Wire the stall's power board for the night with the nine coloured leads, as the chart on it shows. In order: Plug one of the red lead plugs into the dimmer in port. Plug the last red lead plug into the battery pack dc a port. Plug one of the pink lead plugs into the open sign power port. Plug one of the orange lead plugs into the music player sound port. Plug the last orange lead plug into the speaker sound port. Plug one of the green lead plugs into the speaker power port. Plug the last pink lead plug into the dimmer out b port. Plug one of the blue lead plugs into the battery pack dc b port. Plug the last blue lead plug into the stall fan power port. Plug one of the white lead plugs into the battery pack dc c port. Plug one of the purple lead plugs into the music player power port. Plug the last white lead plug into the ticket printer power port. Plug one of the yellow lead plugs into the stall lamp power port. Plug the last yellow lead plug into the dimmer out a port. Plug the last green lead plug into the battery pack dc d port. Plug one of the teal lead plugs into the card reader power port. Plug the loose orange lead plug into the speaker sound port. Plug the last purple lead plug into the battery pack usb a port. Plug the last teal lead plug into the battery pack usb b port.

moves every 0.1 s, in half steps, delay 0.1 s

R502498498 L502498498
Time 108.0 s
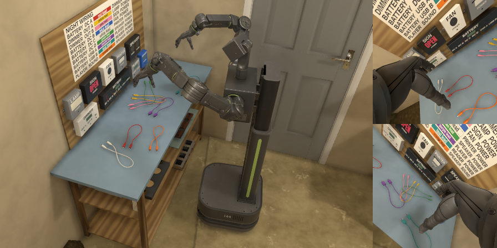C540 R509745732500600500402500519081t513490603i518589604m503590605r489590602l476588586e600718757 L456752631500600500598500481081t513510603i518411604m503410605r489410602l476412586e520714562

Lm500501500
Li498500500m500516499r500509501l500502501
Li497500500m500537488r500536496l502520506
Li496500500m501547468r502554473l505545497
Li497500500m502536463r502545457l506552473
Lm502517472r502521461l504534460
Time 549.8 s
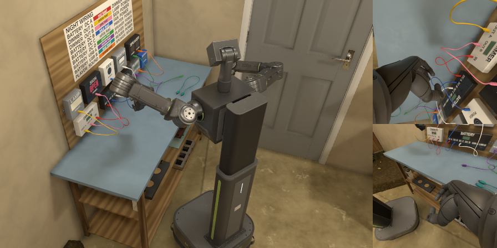C540 R566806693514579440402519502010t514523590i514556592m505537563r492534555l483533550e641750673 L435785636434519573487402514012t514478591i514443591m505464562r492466556l482467550e442705557

B533450571
B531452567
B527457560
B522465549
B517474536
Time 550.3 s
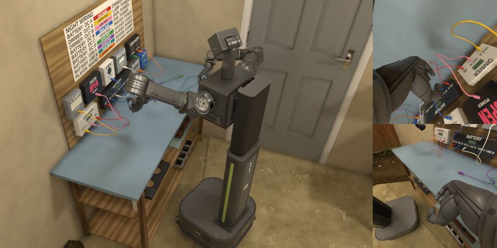C540 R543806719528579445404519477010t514523590i514556592m505537563r492534555l483533550e621749719 L430785632418519554484402511012t514478591i514443591m505464562r492466556l482467550e457705556

B510484523
B504492511
B500492509
B500484518
B501472532
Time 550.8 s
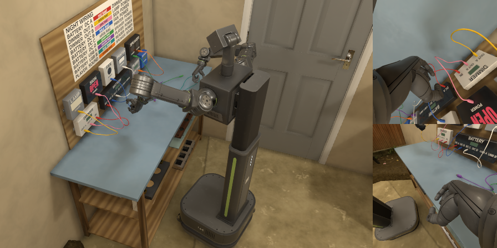C540 R536805724532579448406519471010t514523590i514556592m505537563r492534555l483533550e612749733 L430785628414519548484402509012t514478591i514443591m505464562r492466556l482467550e463705557

B501460544
B502452554
B503446561
B504442566
B504440568
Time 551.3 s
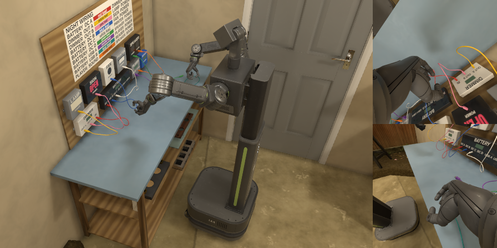C540 R526806737542579455414519453010t514523590i514556592m505537563r492534555l483533550e600749757 L440785623407519531482402506012t514478591i514443591m505464562r492466556l482467550e484705558

B503441567
B503444563
B503449557
B502457549
B501467538
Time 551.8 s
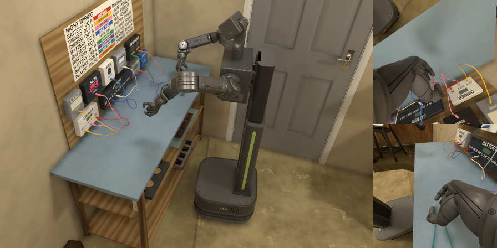C540 R511806750551579465427519434010t514523590i514556592m505537563r492534555l483533550e577749787 L454785618402519508481402502012t514478591i514443591m505464562r492466556l482467550e512705566

B501478526
B500489513
B498493508
B493488515
B487478530
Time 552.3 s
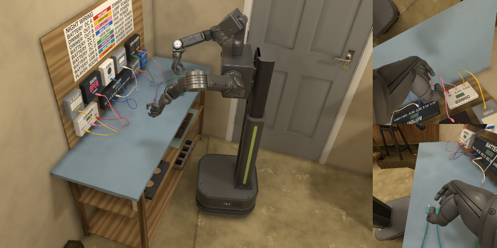C540 R505806751554579470432519429010t514523590i514556592m505537563r492534555l483533550e567749796 L459785616402519500481402500012t514478591i514443591m505464562r492466556l482467550e523705569

R506500507 B481467544
B477457556
B474450564
B472446570
B472444573
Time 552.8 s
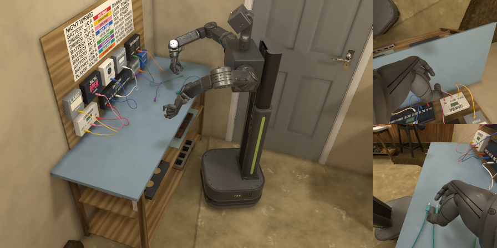C540 R503806754558579481447519417010t514523590i514556592m505537563r492534555l483533550e557749808 L484785612404519481482402496012t514478591i514443591m505464562r492466556l482467550e552705577

B473445572
B474449567
B476455560
B480462550
B484471537
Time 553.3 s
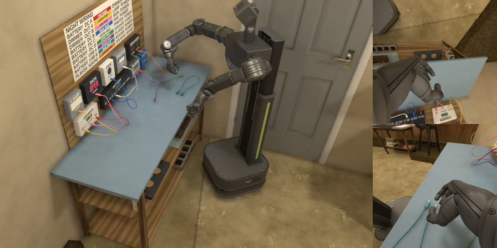C540 R499806756562579496470519406010t514523590i514556592m505537563r492534555l483533550e536750821 L516785614411518458483402492012t514478591i514443591m505464562r492466556l482467550e591705597

B490483523
B496494509
hold
hold
hold
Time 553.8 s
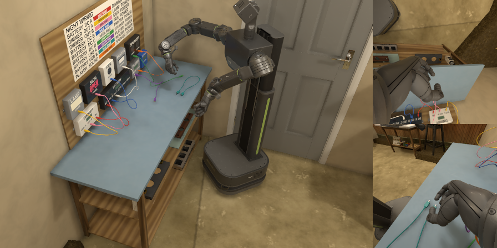C540 R498806755562579500475519405010t514523590i514556592m505537563r492534555l483533550e530750824 L523785614414519453484402491012t514478591i514443591m505464562r492466556l482467550e602705605

hold
hold
hold
hold
hold
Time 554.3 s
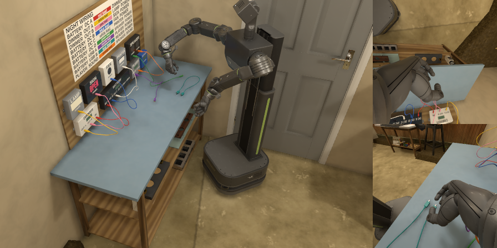C540 R498806756562579499475519405010t514523590i514556592m505537563r492534555l483533550e530749824 L523785615414519453484402491012t514478591i514443591m505464562r492466556l482467550e602705605

hold
hold
R499498504498494502500
R496500509497488505500
R494502518492476508500
R492504528490466510500
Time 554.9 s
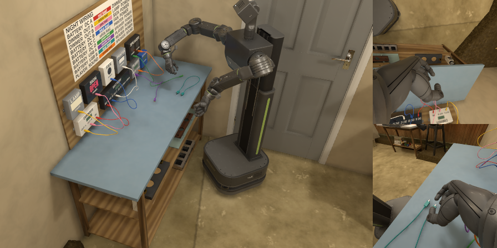C540 R497806757561579501478518404010t514523590i514556592m505537563r492534555l483533550e530750824 L523785615414519453484402491012t514478591i514443591m505464562r492466556l482467550e602705605

R494508545487458513500
R497514558485450516500
R504524573486448518500e498482502
R509532584486448518500e499468504
R512542590488454517500e499462506
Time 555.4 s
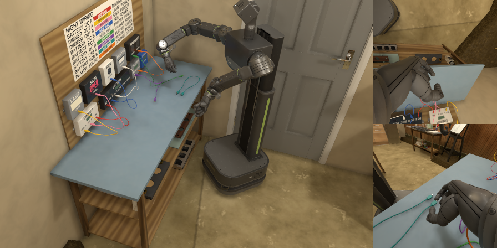C540 R496809767551585510506508401010t514523590i514556592m505537563r492534555l483533550e529750824 L523785615414519453484402491012t514478591i514443591m505464562r492466556l482467550e602705605

R515548591489460515500e506478507
R516556589493468514500e510490510
R517560582494474512500e508502506
R515560573
R513558565497490505500
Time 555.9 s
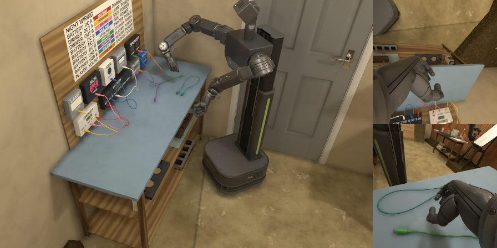C540 R498820785538591515533502406010t514523590i514556592m505537563r492534555l483533550e531745825 L523785615414519453484402491012t514478591i514443591m505464562r492466556l482467550e602705605

R510552553
R508544543499496504500
R507532531
R505520521
R505510511
